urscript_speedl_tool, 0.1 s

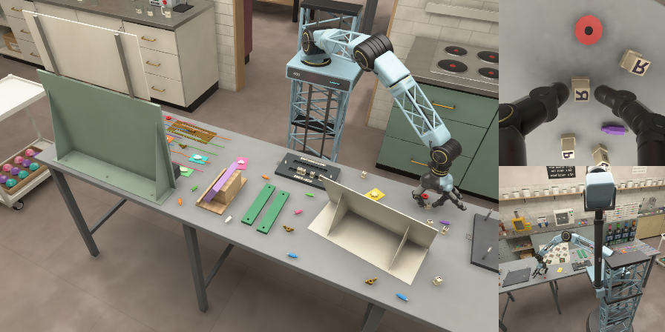R 740 1156 1059, 8 100 0, 99 -8 -13, 27, tips 0 -26 176, 30 125 157, 0 24 178, -30 123 159. Base. Camera 1192, -1 66 75, 100 1 0

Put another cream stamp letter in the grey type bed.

speedl(in_tool([0.000, 0.001, 0.012, 0.00, 0.00, 0.00]), a=5)
rq_move(210)
set_thumb([0.000, 0.000, 0.000])
set_index([0.000, 0.000, 0.000])
set_middle([0.000, 0.000, 0.000])
set_ring([0.000, 0.000, 0.000])
set_base([0.000, 0.000, 0.00])
